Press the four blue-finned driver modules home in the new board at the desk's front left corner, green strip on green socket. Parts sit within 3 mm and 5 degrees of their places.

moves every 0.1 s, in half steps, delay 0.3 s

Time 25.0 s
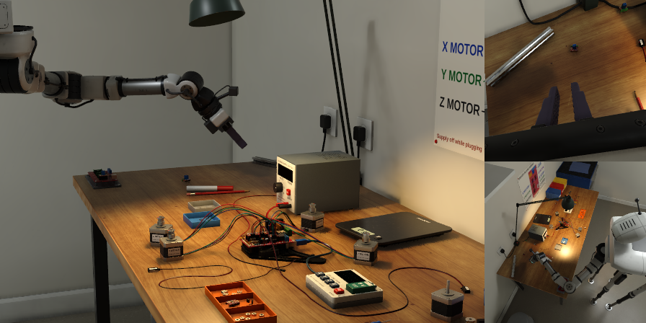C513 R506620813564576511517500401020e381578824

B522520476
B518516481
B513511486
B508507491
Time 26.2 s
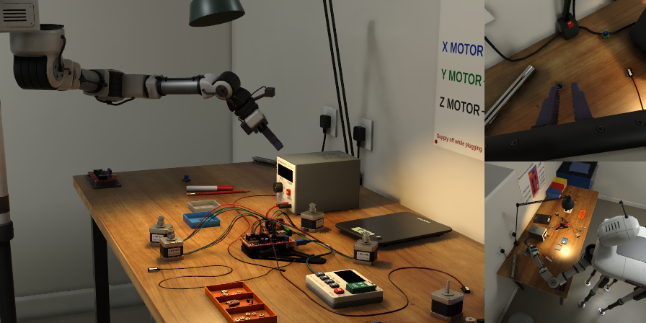C513 R528623807565576502503500400020e403580832

R521548515500504500500
R517542511
R512534507501502498500
R507526503
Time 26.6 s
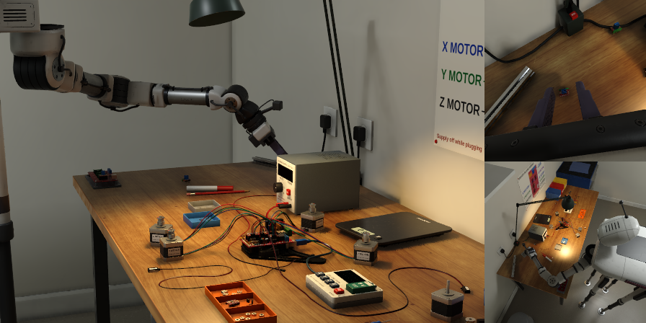C513 R533633810564576500500500400034e407584829

R502520501
hold
hold
hold
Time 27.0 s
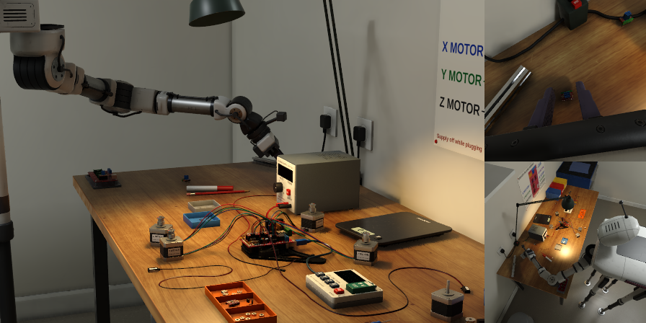C513 R536639812565576499499500400034e408586827

R500500500
hold
hold
R502500501
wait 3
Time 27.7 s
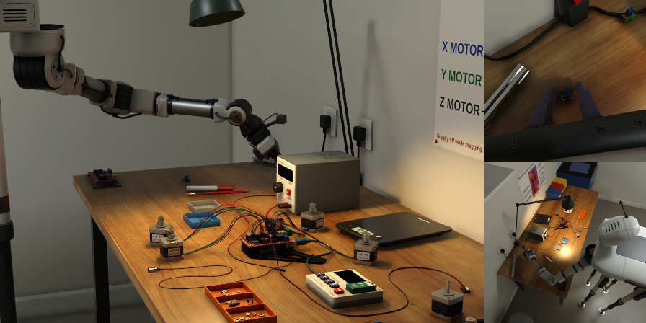C513 R536640812565576499499500400034e408587827

R500500500500500500466
hold
hold
hold
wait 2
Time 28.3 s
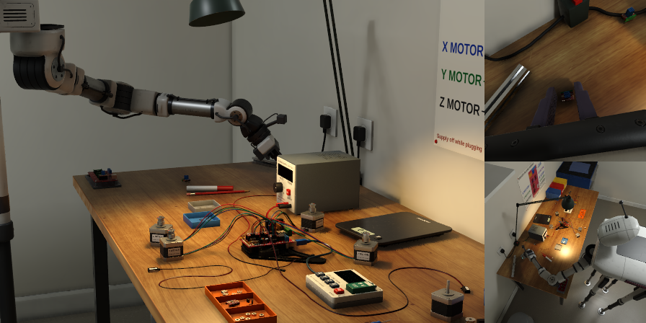C513 R536640812565576499499500400014e408587827

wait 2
R499484502500498500500
R495464503500494500500
R479444506500484500500
R459438513500474500500
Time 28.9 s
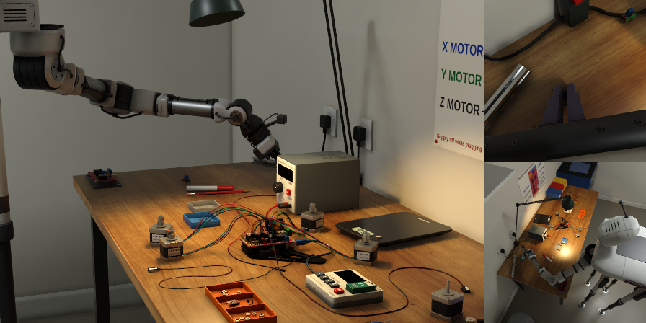C513 R536639812565576500499500400008e408586827

R428440522499464502500
R404446530497458503500
R388458533499456504500
R383468533499456504500
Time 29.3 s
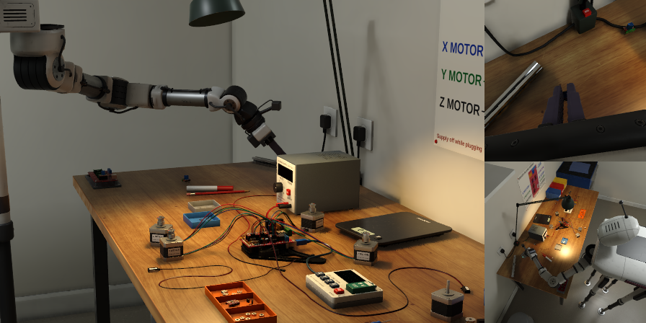C513 R528627815564576510516500401008e402583831

R380478534499456504500
R383484533499458504500
R396490529499462504500
R413494525499468504500
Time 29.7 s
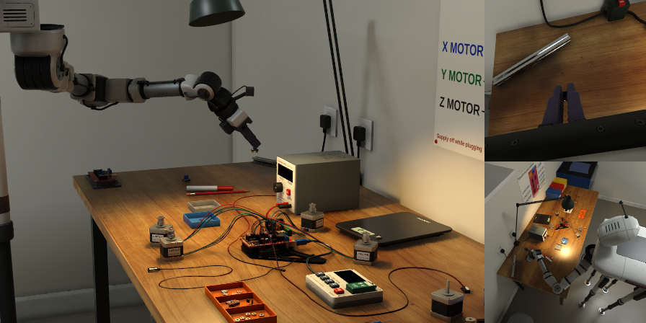C513 R504620822557577528545500411008e386582836

R434496518499474502500
R451498512499482502500
R474500507499490502500
hold
